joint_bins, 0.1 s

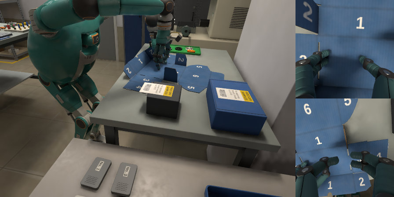R joints 129 47 -91 71 -72 85 -32, 612 -99 939, 4 2 -100, -15 -99 -2, 25, tips 0 -22 130, 12 20 130, -12 21 130. L joints 134 44 -105 93 -84 66 -14, 567 36 870, 26 3 -97, -1 -100 -3, 74, tips 0 45 145, 12 -45 146, -12 -48 145. Torso joints 380. Base. Camera 822 -882 1246, -28 79 -54, 93 35 3

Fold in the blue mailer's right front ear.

132 142 125 155 125 119 166 51 128 128 128 128 128 128 128 128 128 127 128 128 128 128 128 128 150 128 128 128 128 128 128 128 128 128 129 128 128 128
